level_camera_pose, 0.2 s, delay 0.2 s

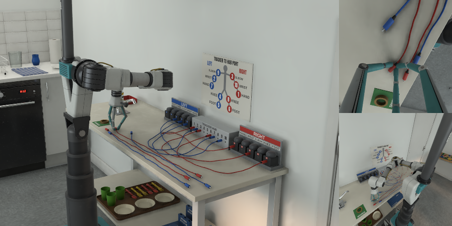R -315 825 2439, -7 100 6, -94 -5 -35, 7, tips 0 -14 198, 6 5 197, -6 5 197. Base. Camera 838, 0 29 96, 100 0 0
R421706860493600506406495465007t500500500i500500500m500500500 B500500500

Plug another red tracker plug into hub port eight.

R431693861494599509401495490000t500509498i495492498m501495500
